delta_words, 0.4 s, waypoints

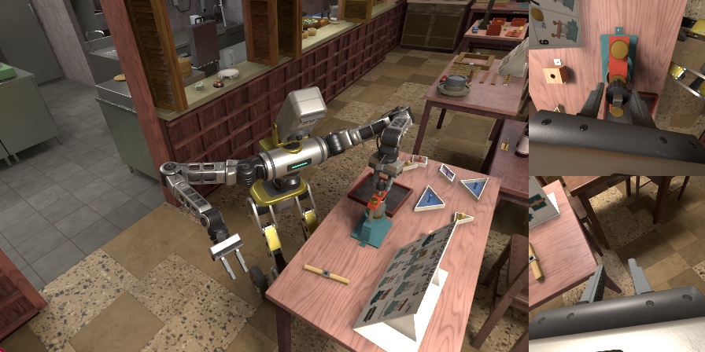R -142 895 651, 44 64 -63, -82 0 -57, 38. L 403 763 923, 1 100 -1, -66 1 75, 41. Base. Camera 1009, -4 60 80, 100 6 0

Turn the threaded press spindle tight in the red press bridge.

R right 0 tipaway 0 L up 1 ccw 51 B500500501
